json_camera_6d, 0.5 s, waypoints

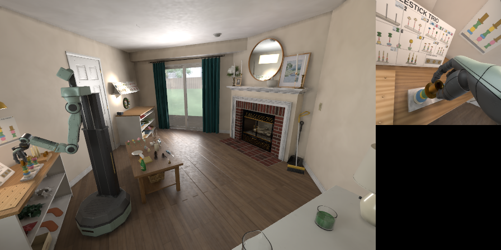R -1530 337 1447, 3 96 29, -97 -4 24, 2, tips 3 41 149, 36 70 149, 8 53 84, -14 51 75. Base. Camera 853, -4 -96 -29
{"arm": {"position": [-1.530, 0.337, 1.447], "rotation": [-0.241, 0.292, -0.925, -0.970, -0.040, 0.240], "gripper": 0.002, "thumb": [0.003, 0.041, 0.149], "index": [0.036, 0.070, 0.149], "middle": [0.008, 0.053, 0.084], "ring": [-0.014, 0.051, 0.075]}, "base": [0.000, 0.000, 0.000]}

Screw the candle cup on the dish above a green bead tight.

{"arm": {"position": [-1.530, 0.337, 1.447], "rotation": [-0.242, 0.293, -0.925, -0.970, -0.040, 0.241], "gripper": 0.000, "thumb": [0.023, 0.051, 0.144], "index": [0.026, 0.062, 0.144], "middle": [0.008, 0.053, 0.084], "ring": [-0.014, 0.051, 0.074]}, "base": [0.000, 0.000, 0.000]}
